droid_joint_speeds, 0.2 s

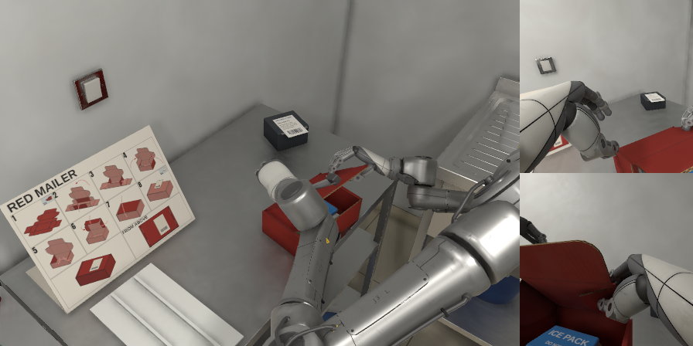R joints -9 16 -30 108 -35 -6 78, 534 -72 145, 55 65 -53, 75 -11 65, 2, tips 18 44 132, 25 60 134, 7 63 134, -12 66 131. L joints 27 62 -55 129 4 -37 91, 562 137 241, 22 -53 -82, -92 15 -35, 47, tips 13 -20 134, 25 -82 135, 7 -82 135, -12 -83 131. Torso joints 900. Base. Camera 67 854 1001, 48 -60 -64, -78 -62 1

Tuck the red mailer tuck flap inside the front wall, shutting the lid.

[0.00, 0.00, 0.00, 0.00, 0.00, 0.00, 0.00, 1.00, -0.005, -0.003, 0.000, 0.000, 0.000, 0.000, 0.000, 0.000, 0.000, 0.005, -0.005, -0.002, 0.73, -0.31, -0.45, 0.54, 0.45, -1.51, -0.03, 0.50, -0.002, 0.012, 0.000, 0.000, -0.011, 0.000, 0.000, -0.008, 0.000, 0.000, -0.013, 0.001, 0.001, 0.000, 0.000, 0.00]
